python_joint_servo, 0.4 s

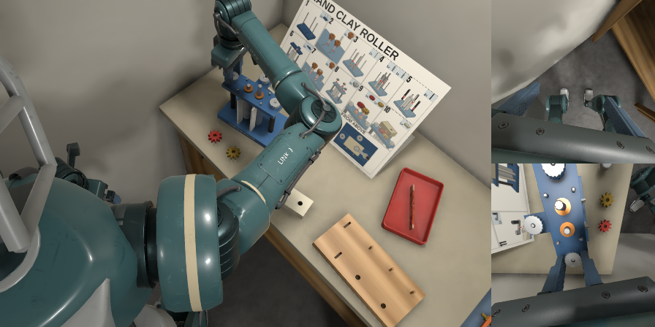R joints 67 43 -64 76 -109 96 157, 546 -301 162, 0 0 -100, -78 62 0, 27. L joints -1 9 -41 121 1 -106 30, 295 62 21, 17 -3 -99, -21 -98 -1, 110. Torso joints 415. Base. Camera -110 -255 981, 44 -6 -89, -8 -100 3
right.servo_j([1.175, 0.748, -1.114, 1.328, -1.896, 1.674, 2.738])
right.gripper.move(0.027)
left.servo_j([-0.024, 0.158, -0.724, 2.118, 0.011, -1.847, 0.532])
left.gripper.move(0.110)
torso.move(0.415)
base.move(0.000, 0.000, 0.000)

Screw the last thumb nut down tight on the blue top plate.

right.servo_j([1.197, 0.753, -1.151, 1.324, -1.877, 1.655, 2.255])
right.gripper.move(0.043)
